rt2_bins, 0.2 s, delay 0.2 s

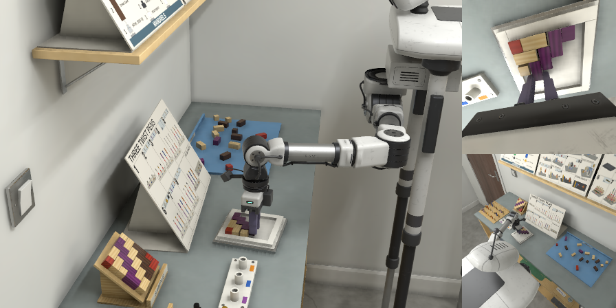R 574 481 897, -1 0 -100, -9 -100 0, 18. Base. Camera 394 1886 1780, 16 -89 -43, -98 -18 1

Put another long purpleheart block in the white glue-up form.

0 128 128 128 128 128 128 190 128 128 128
